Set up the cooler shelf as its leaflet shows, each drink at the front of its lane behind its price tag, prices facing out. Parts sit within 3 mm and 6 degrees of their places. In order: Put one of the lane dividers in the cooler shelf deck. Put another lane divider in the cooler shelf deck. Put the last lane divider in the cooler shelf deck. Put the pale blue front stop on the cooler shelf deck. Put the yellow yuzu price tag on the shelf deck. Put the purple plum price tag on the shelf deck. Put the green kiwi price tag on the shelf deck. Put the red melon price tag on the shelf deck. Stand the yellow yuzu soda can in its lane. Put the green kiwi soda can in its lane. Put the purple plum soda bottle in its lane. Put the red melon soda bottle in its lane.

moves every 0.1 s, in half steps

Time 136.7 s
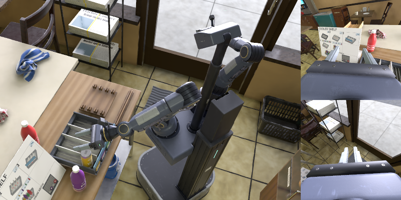C552 R598826649464557574590500544016e641763537 L438816430407531482489521597075e559766469

L519514415518452492500e523526453
L526532431522460486500e516526453
L529542452524468481500e511524460
L528548470526474480500e508520464
L523548488523482479500e502518471
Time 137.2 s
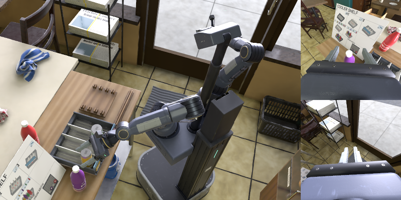C552 R598826649464557574590500544016e641763537 L445826416421550464461505592075e563773457

L521544497521488482500e501514473
L515534504516492486500e500512480
L511520504509496491500e500506489
hold
L500500500501500497500
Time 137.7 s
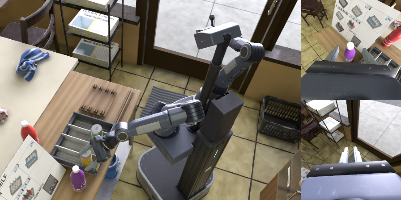C552 R598826649464557574590500544016e641763537 L448832416428560466457500590075e563775453

hold
hold
L486518493
L471536484
L459546481
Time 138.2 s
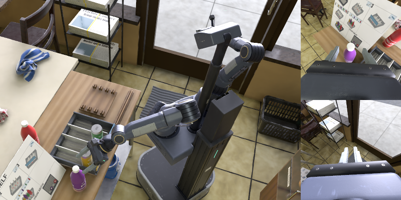C552 R598826649464557574590500544016e641763537 L443837414428561466457500590075e558774452

L456546480
L461540482
L469532485
L483516490
hold
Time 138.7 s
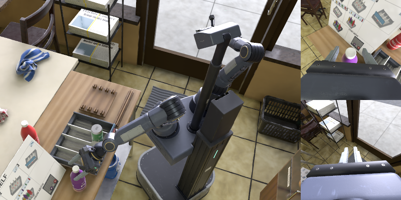C552 R598826649464557574590500544016e642763537 L435845410428560466457500590075e542771452

hold
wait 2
L500500500500500500460
L500500500500500500460
L500498500500500500460
L501498502
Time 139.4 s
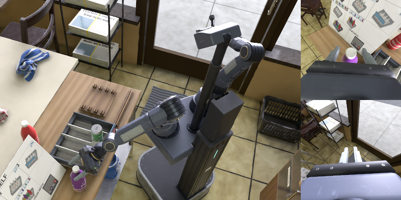C552 R598826649464557574590500544016e641763537 L435845410428560466457500590065e542771452

L501498502500500500460
L501500502500500500460
L500500500500500500464
hold
hold
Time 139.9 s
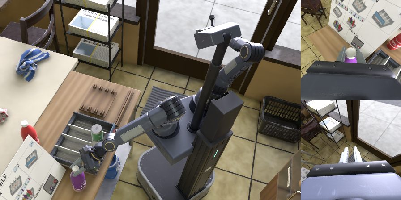C552 R598826649464557574590500544016e641763537 L435845410428561466457500590031e542771452

hold
hold
hold
L501476502
L500448500
L500416500
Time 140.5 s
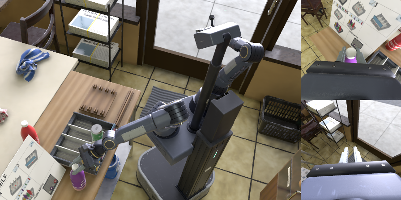C552 R598826649464557574590500544016e641763537 L435839410429561466457501590031e546773449

L503396501
L503384501
L501382502
L500380504
L500386515499502503500
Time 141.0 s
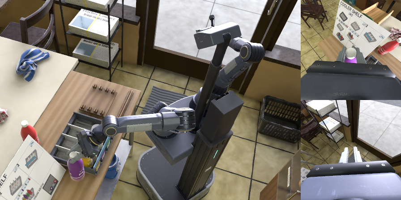C552 R598826649464557574590500544016e641763537 L436810411429561466457500590031e555778444

L507406545499508503500
L515432579499514503500e523496516
L521462602499516503500
L523486612498518501500
L523496617500520500500
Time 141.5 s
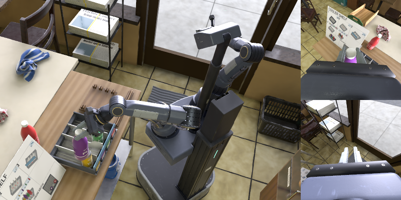C552 R598826649464557574590500544016e641763537 L441798433425561475469500595030e561778447

L524502614500522500500
L522520608501520502500
L518546590501516502500
L512572556500510500500
L507586525
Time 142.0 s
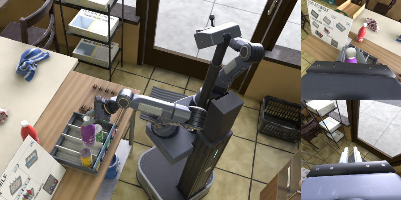C552 R598826649464557574590500544016e641763537 L445810455422560486482500598031e567780448

L503578507
L502552504
L501526502
L503508501
hold
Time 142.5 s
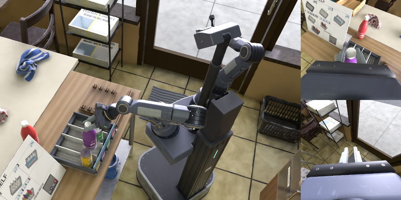C552 R598826649464557574590500544016e641763537 L445820455422561486482500598030e568780449

hold
hold
L501518502
L501544502500502500500
L503566501
L502572499
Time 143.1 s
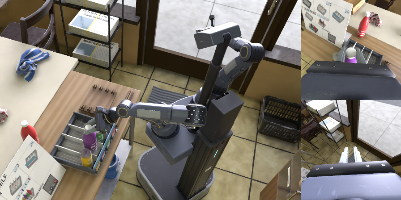C552 R598826649464557574590500544016e641763537 L445828455421560487483500599031e567778451

L503564501e476464539
L503550501e473464543
L503532501e477474532
L503522501e483486521
L503508501e491494510
